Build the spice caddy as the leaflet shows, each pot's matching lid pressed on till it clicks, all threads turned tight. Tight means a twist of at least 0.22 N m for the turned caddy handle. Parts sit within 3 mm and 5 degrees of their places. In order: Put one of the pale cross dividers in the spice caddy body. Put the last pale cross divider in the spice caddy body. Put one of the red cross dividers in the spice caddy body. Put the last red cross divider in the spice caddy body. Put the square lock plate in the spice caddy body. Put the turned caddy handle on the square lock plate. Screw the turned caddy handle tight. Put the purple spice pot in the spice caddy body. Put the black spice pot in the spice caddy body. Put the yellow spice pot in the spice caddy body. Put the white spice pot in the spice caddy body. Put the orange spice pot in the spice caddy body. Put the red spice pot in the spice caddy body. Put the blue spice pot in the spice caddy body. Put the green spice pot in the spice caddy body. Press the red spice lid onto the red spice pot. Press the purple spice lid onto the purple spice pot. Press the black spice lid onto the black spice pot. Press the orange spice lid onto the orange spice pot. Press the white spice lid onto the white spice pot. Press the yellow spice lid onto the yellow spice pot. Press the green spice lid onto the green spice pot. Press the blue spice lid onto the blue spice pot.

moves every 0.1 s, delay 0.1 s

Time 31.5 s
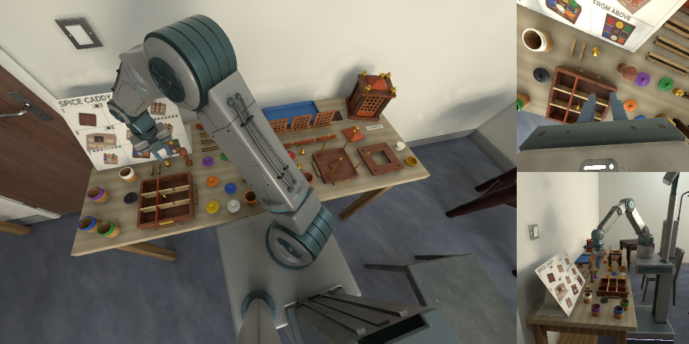C560 R413648352500600501578499563026e476540316 E483560

R521509550500478500500
R521511550500478500500
R520512550500479500500
R521513550500479500500
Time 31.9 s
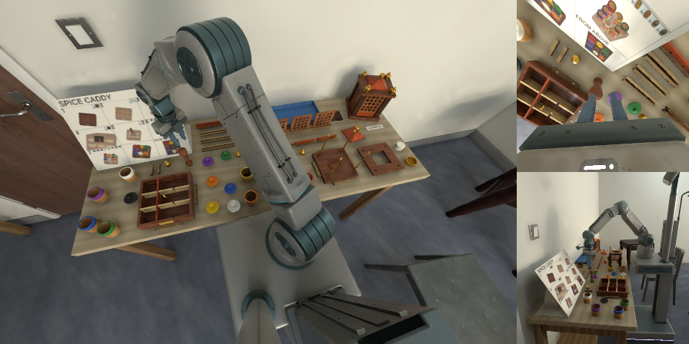C560 R423652376500600500551500586026e481545329 E483560

R520513550500479500500
R521513550501479500500
R520513550501479500500
R520513549500479500500
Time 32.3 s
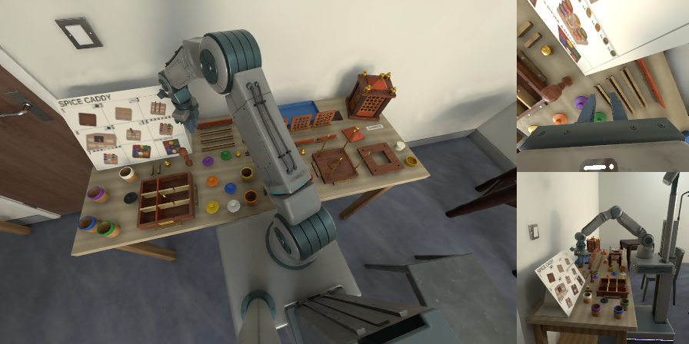C560 R431657396500600500523500597026e486554342 E483560

R520514549500479500500
R520516549501479500500
R519519546501480500500
R516523540500483500500
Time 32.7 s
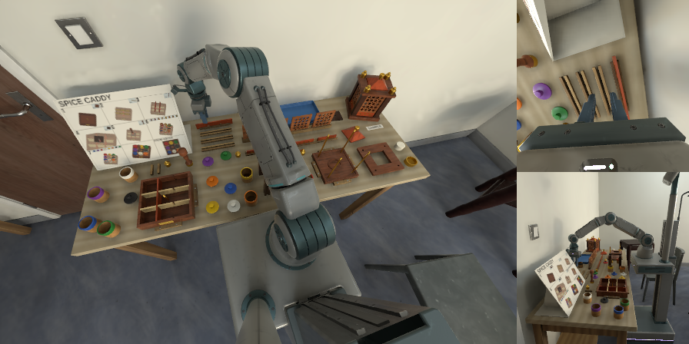C560 R440663417501600500493500600026e490567354 E483560

R512524529500487500500
R506520516
R502512505501497500500
hold
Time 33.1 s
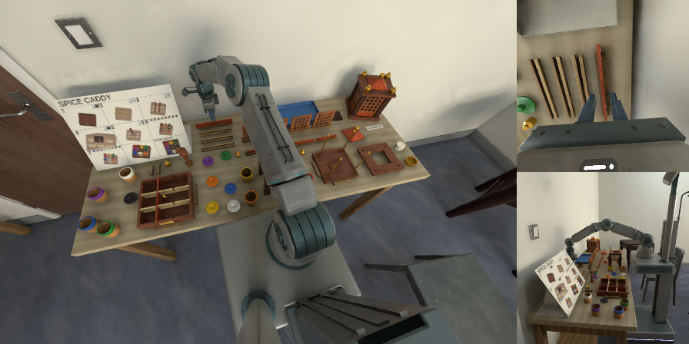C560 R444672427501600500478500598026e491580361 E483560

R500501500
hold
hold
R500510499
R500519499
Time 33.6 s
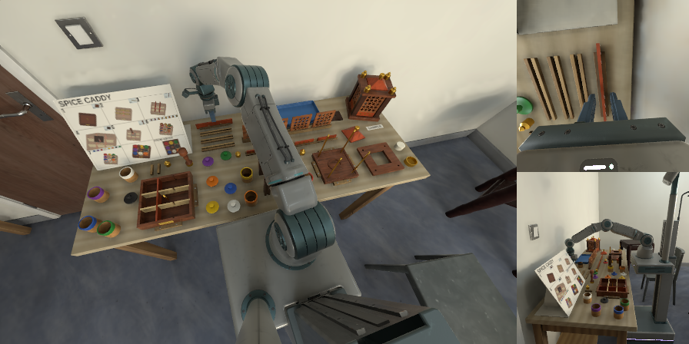C560 R444673427501600500478500597026e491581361 E483560

R500522500
R500516500
R500508500
R500504500500500500474
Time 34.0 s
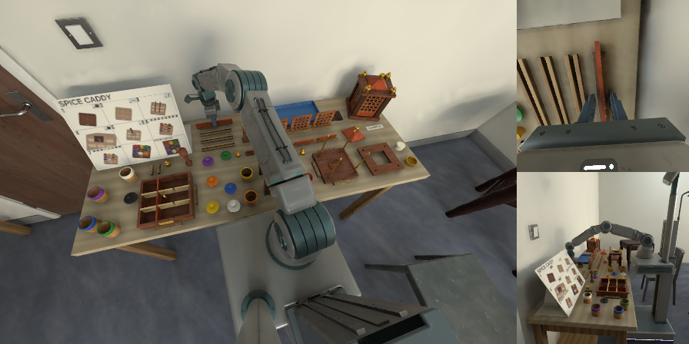C560 R444681427501600500477500597026e491585362 E483560

hold
R501501500
hold
hold
hold
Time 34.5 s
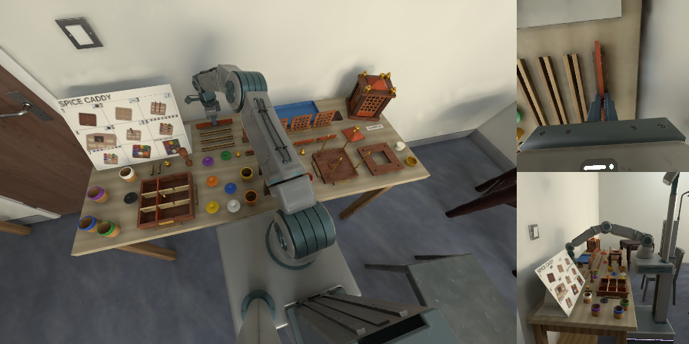C560 R444681427501600500477500597005e490585363 E483560

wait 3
R501501500
hold
hold
R500494500
R501485499
R502469495500502500500
R505457488500504500500
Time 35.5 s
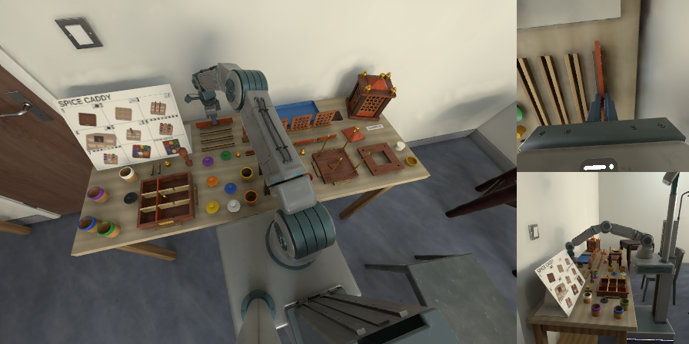C560 R444679427501600500478500597005e491584362 E483560

R510453476500509500500
R514458465500513500500
R513465455500517500500
R510472449499519500500
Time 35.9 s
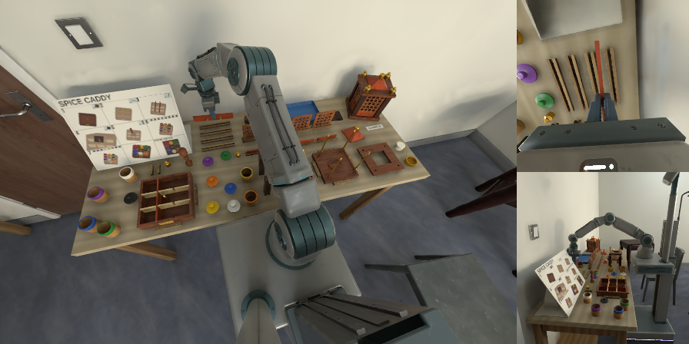C560 R448662418501600501489499599005e496565355 E483560

R504479445499521500500
R499484444499523500500
R493487443499524500500
R488489442499525500500
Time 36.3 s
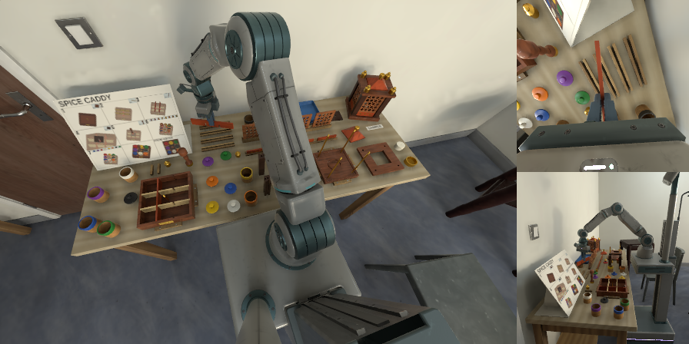C560 R450652396500600501519499598005e498546340 E483560

R484492443500525499500
R480494445500525499500
R477495446499525500500
R475497447499525500500
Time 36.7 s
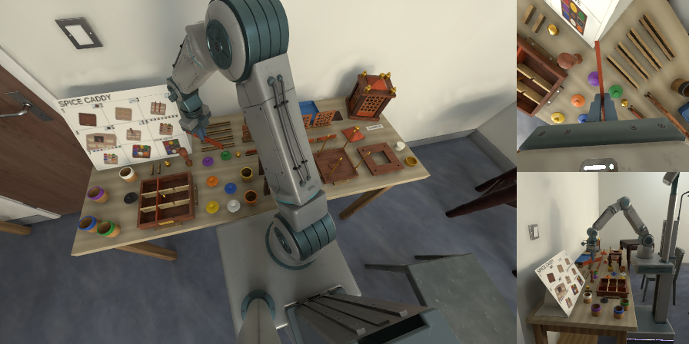C560 R444648373501600501552499585005e494536325 E483560

R473499447500524500500
R471502448500524500500
R470505449500524500500
R470509451500524500500
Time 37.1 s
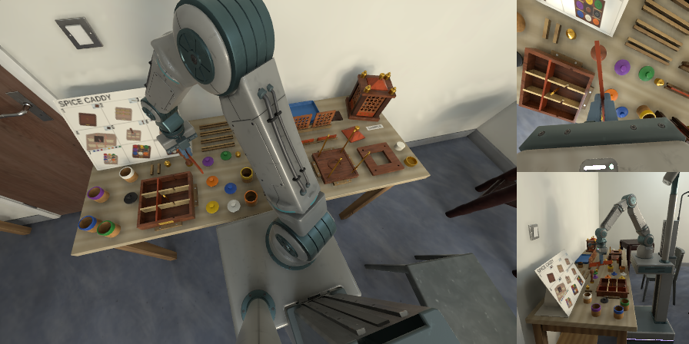C560 R433648351501600501578499562005e488533313 E483560

R471517453500523500500
R472524456499521501500
R477533465499517501500
R484538475500512501500
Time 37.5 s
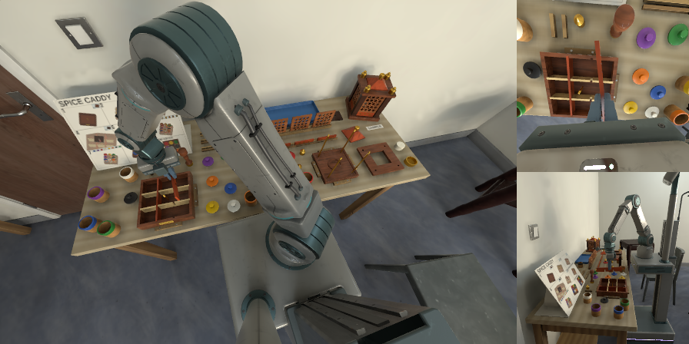C560 R420654332501600500594499534005e478535306 E483560

R491533487500507500500
R496522495
R499510499
hold
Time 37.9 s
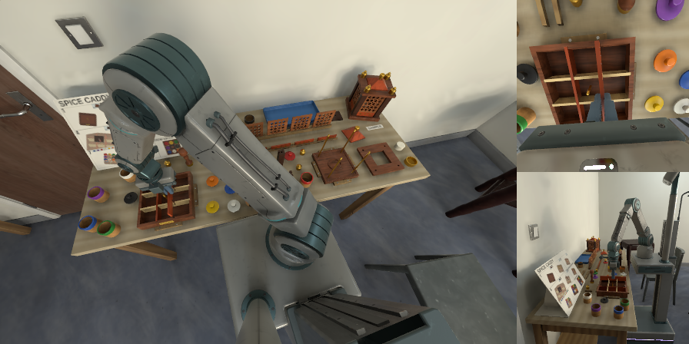C560 R416667325501600500597499523005e468541305 E483560

R501500500
hold
R500500501501500500500
R500501501503501501500
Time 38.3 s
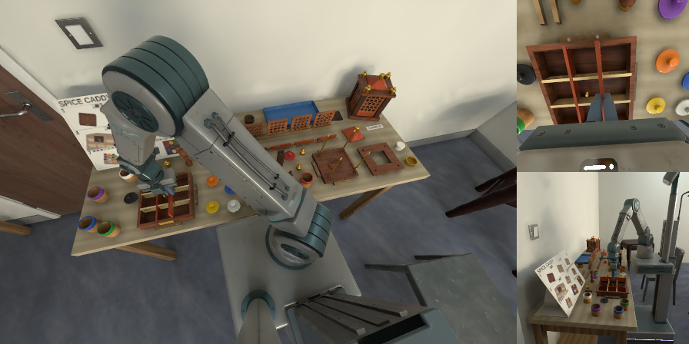C560 R416669325501600500597499523005e468542305 E483560

R500503501505501501500
R500506500504500501500
R500508500
R501507500
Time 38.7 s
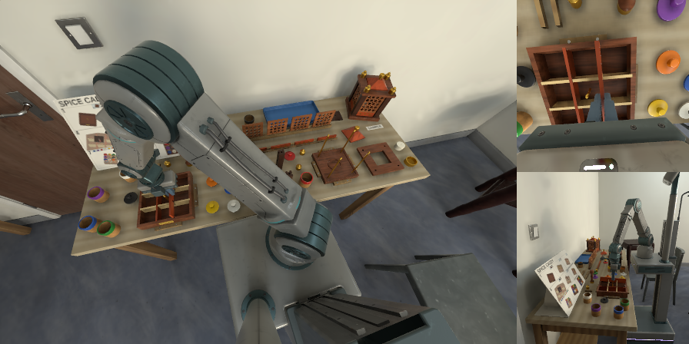C560 R415670325499600505598499522005e466542302 E483560

R501505499
R501506498499500500500
R500509499498500499500
R500511501496500499500
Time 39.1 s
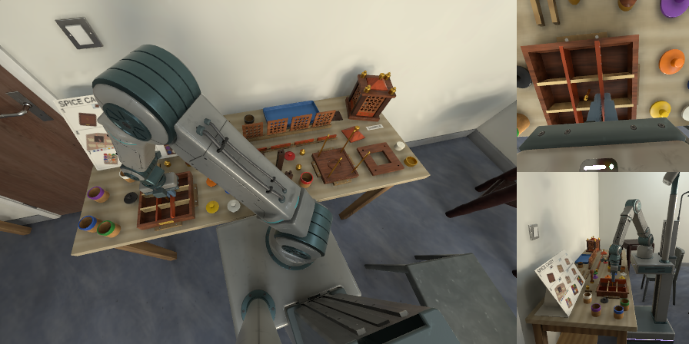C560 R416672325499600505598500522005e465543303 E483560

R500513501496500499500
R500513501
R500513500
R500508500
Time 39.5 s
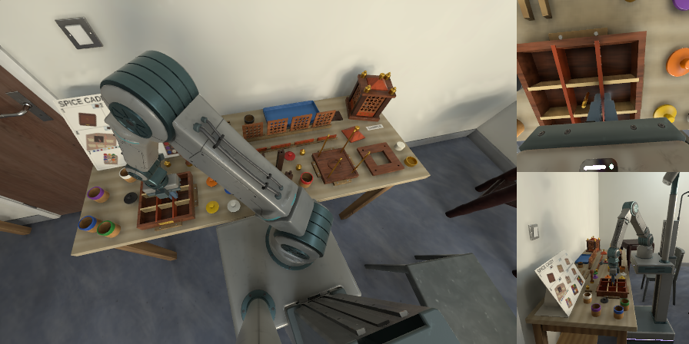C560 R416678325501600500598499522005e463547306 E483560

hold
hold
R500502500500500500512
hold
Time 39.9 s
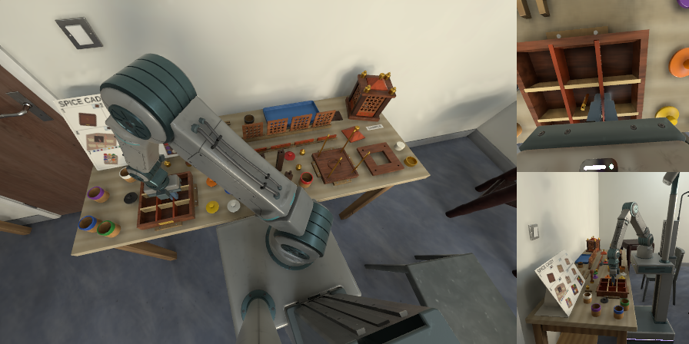C560 R415679325501600500598499522005e462548307 E483560

hold
hold
R501495500
R501489500
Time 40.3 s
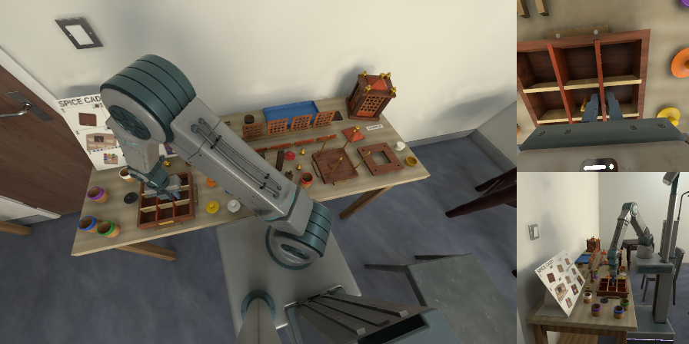C560 R416680325501600500598499522017e461548307 E483560

R503478502500501500500
R507465505500502500500
R517458511500504500500
R528459518501507500500
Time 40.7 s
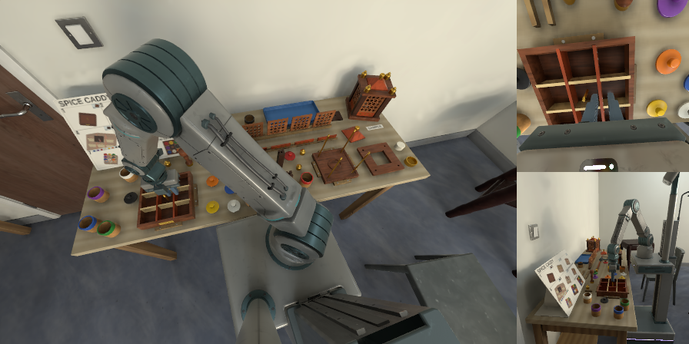C560 R418669326500600500598500520017e467543306 E483560

R537466524501509500500
R542472527500511500500
R544478528500512500540
R546482529501512500540
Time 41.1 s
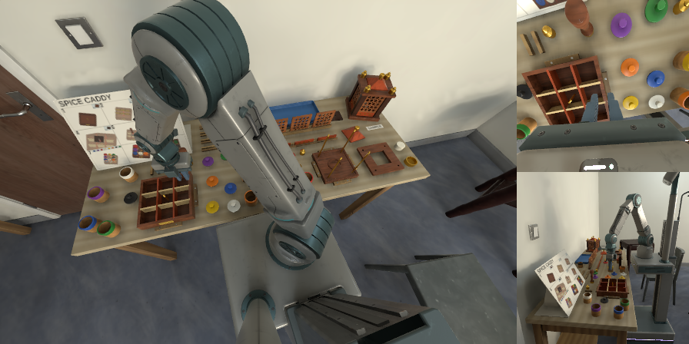C560 R433656336500600501600500507022e482532304 E483560

R547485530501512500540
R548488531501512499529
R548490531501512499500
R547491531501512499500
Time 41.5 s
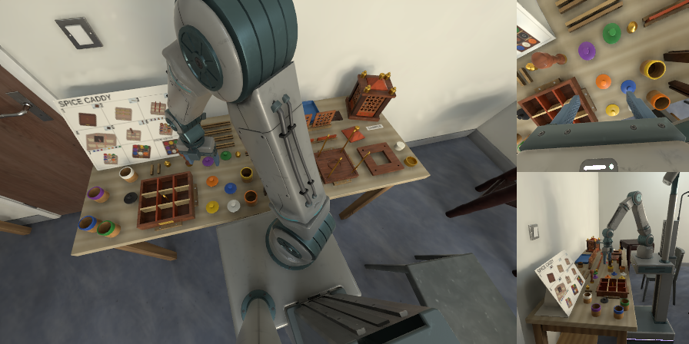C560 R453650348501600502599500489086e494527304 E483560

R548492531501512500500
R548494531501513500500
R548495531501513500500
R548496531500512499500
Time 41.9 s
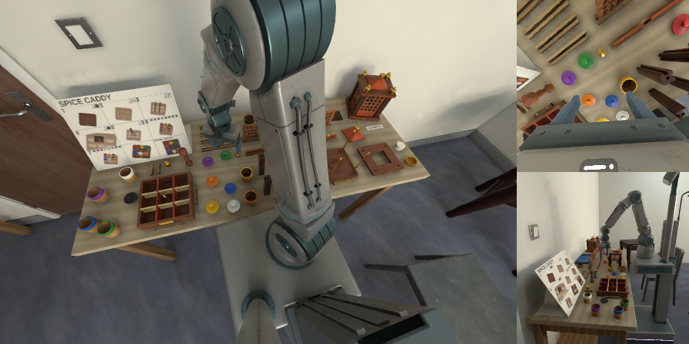C560 R472647361501600503596500472086e502525306 E483560

R549496531500512499500
R549496532501512499500
R548496531501512499500
R548496531501513499500
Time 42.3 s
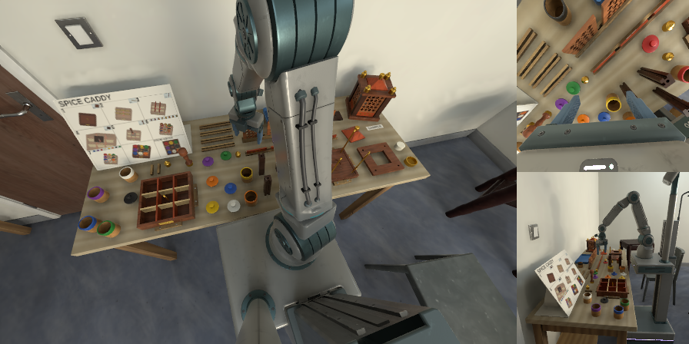C560 R493645374502600504590500455086e507525310 E483560

R549496531501513500500
R549496531501512500500
R549496531501512499500
R548496531501513499500
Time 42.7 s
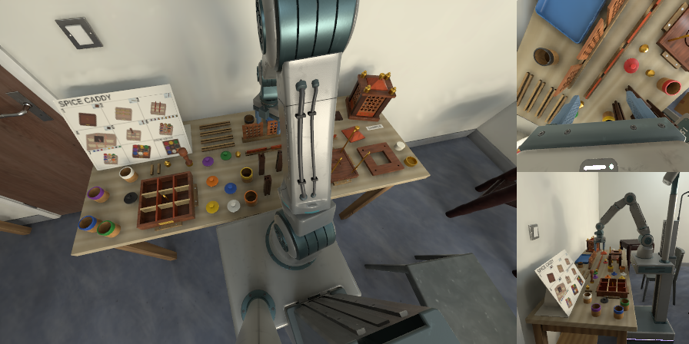C560 R513643386503600504580500440086e512527316 E483560

R548496531501513499500
R549496531501512499500
R548496531501512499500
R548496531501512499500
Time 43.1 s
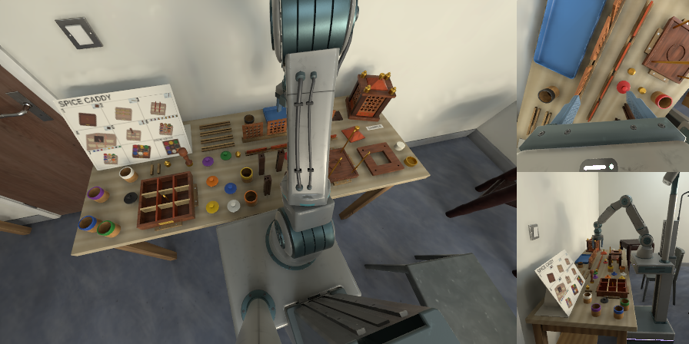C560 R530642397505600504570500428086e516531325 E483560

R549497531501513499500
R549498531500513499500
R549499531500512499500
R548501531501512499500
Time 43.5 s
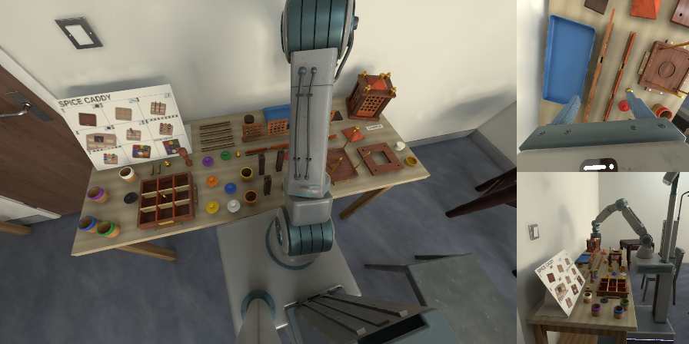C560 R553640412507600503553499415086e521537336 E483560

R548503530501512499500
R548505530501513499500
R549508530501512499500
R548511530501512500500
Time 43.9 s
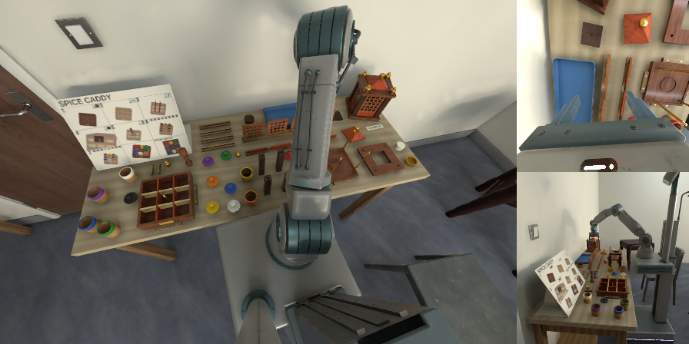C560 R573642424509600503537499407086e530549348 E483560

R546516530501512499500
R545521529501512499500
R541528527501510499500
R538535524501509499500
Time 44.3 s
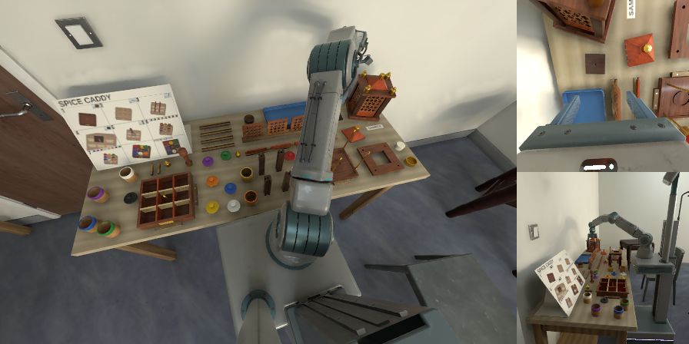C560 R592649436510599501521499402086e542567360 E483560

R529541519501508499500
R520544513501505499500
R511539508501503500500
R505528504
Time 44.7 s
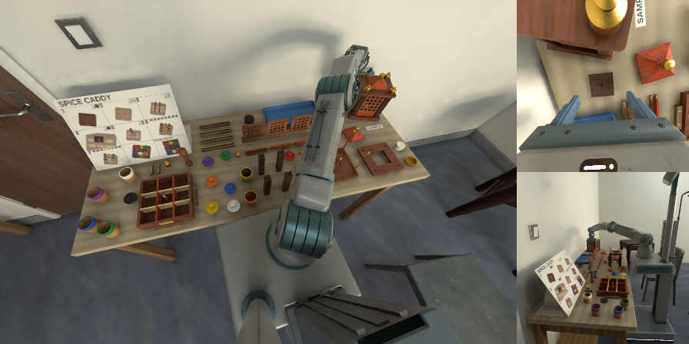C560 R603666443511599501512499401086e554590366 E483560

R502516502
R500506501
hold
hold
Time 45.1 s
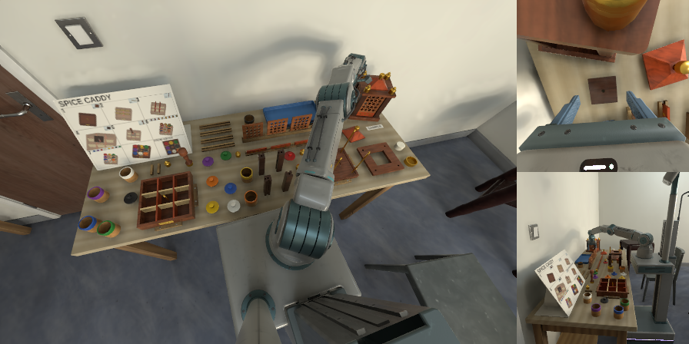C560 R604672444511599501511500401086e556597367 E483560

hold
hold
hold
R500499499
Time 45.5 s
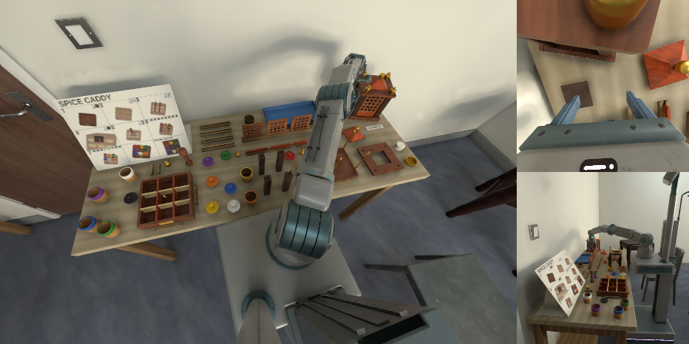C560 R604672444511599501511500401086e556597367 E483560

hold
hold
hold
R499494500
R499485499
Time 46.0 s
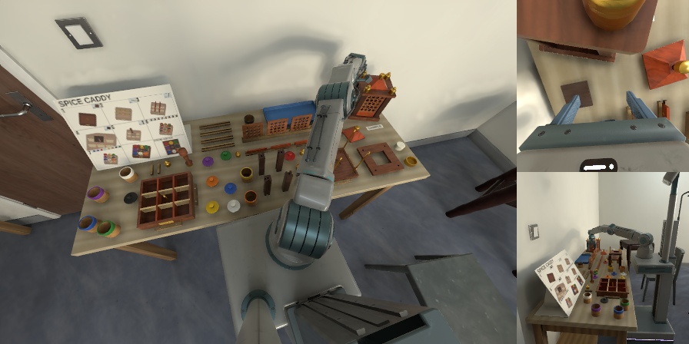C560 R604672443511599501511500401086e556597367 E483560

R496471496
R492461491
R485456483
R478459474499500501500
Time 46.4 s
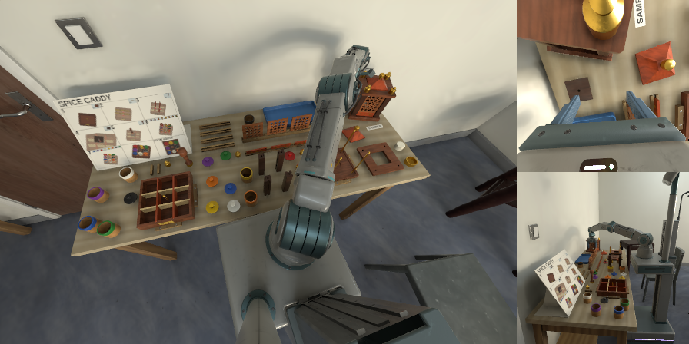C560 R602662442511599501511500401086e553587365 E483560

R471468467
R467476462499500501464
R465483459499500502500
R465486458
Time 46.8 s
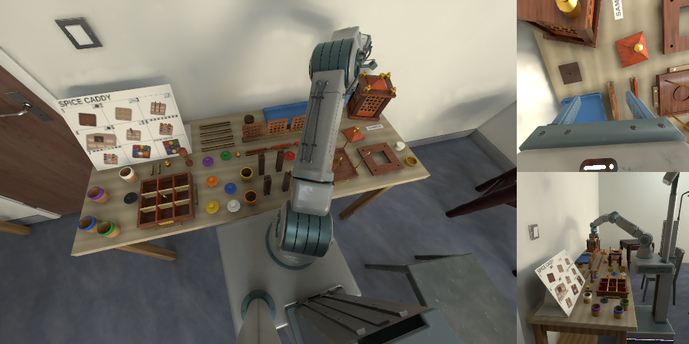C560 R593649431510600501511500401084e541563357 E483560

R464488458499500502500
R463487458
R464487458499500502500
R465487458
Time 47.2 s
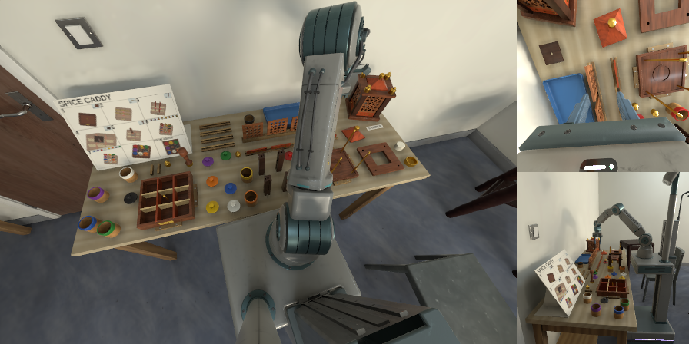C560 R577642412507600501512500401050e531545344 E483560

R465488459
R464487459499500502500
R463487458
R465487458
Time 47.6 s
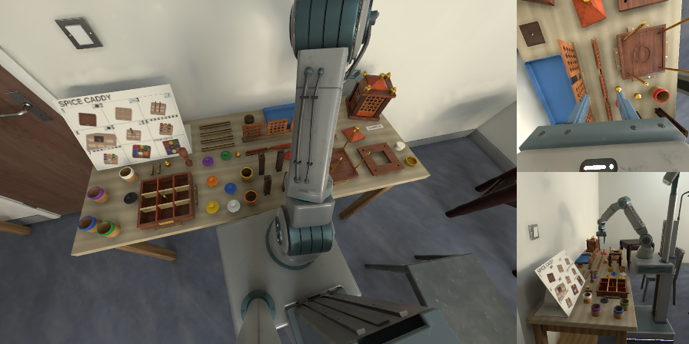C560 R562637395505600501512500401050e524532328 E483560

R464487458499500502500
R464487459
R465487459499500502500
R465487459
